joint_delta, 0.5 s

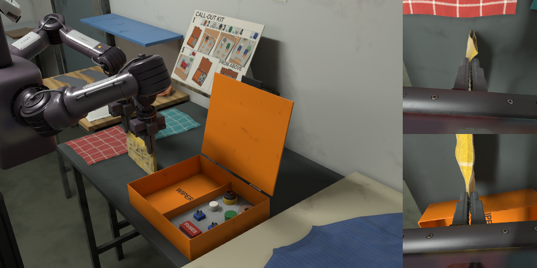R joints 115 42 -117 118 -73 12 -97, 421 -170 912, 0 0 -100, 98 -18 0, 3. L joints 110 15 -112 99 -71 16 73, 454 29 911, 0 1 -100, 98 -17 0, 3. Torso joints 683. Base. Camera -310 -1326 1646, 57 69 -45, 75 -66 -6

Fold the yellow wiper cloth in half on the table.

R496502500512502492510503 L497505502515501492509503 B500500500
